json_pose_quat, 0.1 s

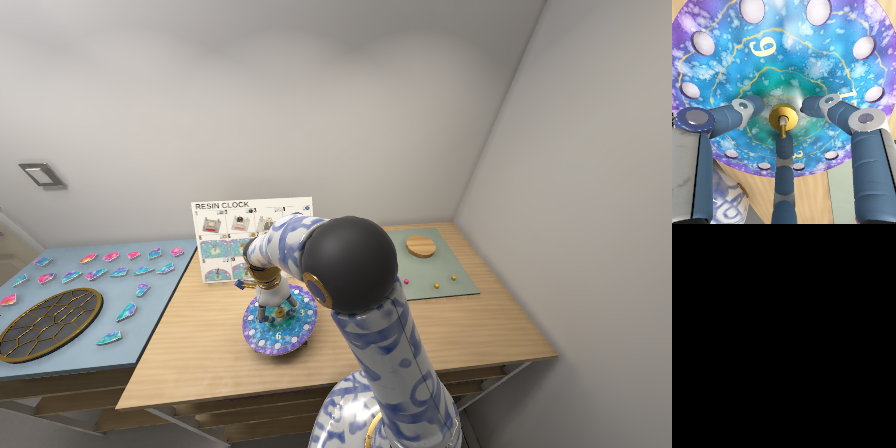R 386 274 86, 0 0 -100, 72 -69 1, 39, tips 0 -29 147, 23 13 146, -23 14 147. Base. Camera 25 143 705, 77 -8 -64, -10 -99 0
{"arm": {"position": [0.386, 0.274, 0.086], "rotation": [0.003, 0.920, 0.392, 0.001], "gripper": 0.039, "thumb": [0.000, -0.029, 0.147], "index": [0.023, 0.013, 0.146], "middle": [-0.023, 0.014, 0.147]}, "base": [0.000, 0.000, 0.000]}

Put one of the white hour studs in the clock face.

{"arm": {"position": [0.386, 0.273, 0.086], "gripper": 0.037, "thumb": [0.000, -0.028, 0.147], "index": [0.023, 0.013, 0.147], "middle": [-0.023, 0.013, 0.147]}}
